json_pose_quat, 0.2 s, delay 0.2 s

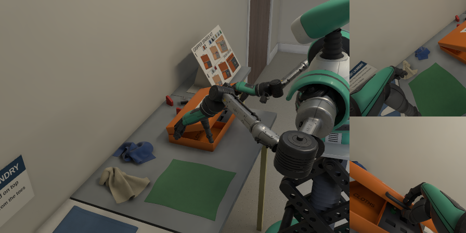R 444 -183 947, 62 1 -78, 78 0 62, 13, tips 15 32 125, 23 60 125, 6 61 126, -10 40 66, -22 39 60. L 413 301 1062, 0 0 -100, -100 2 0, 96, tips 15 12 123, 21 -106 124, 4 -106 125, -13 -107 122, -28 -104 102. Base. Camera -57 1354 1838, 39 -76 -51, -90 -42 -6
{"right": {"position": [0.444, -0.183, 0.947], "rotation": [0.230, 0.667, 0.669, 0.234], "gripper": 0.013, "thumb": [0.015, 0.032, 0.125], "index": [0.023, 0.060, 0.125], "middle": [0.006, 0.061, 0.126], "ring": [-0.010, 0.040, 0.066], "little": [-0.022, 0.039, 0.060]}, "left": {"position": [0.413, 0.301, 1.062], "rotation": [0.002, 0.701, -0.713, 0.001], "gripper": 0.096, "thumb": [0.015, 0.012, 0.123], "index": [0.021, -0.106, 0.124], "middle": [0.004, -0.106, 0.125], "ring": [-0.013, -0.107, 0.122], "little": [-0.028, -0.104, 0.102]}, "base": [0.000, 0.000, 0.000]}

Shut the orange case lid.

{"right": {"position": [0.431, -0.183, 0.913], "rotation": [0.239, 0.663, 0.666, 0.242], "gripper": 0.011, "thumb": [0.014, 0.035, 0.124], "index": [0.023, 0.060, 0.126], "middle": [0.006, 0.061, 0.125], "ring": [-0.010, 0.040, 0.067], "little": [-0.021, 0.039, 0.060]}}
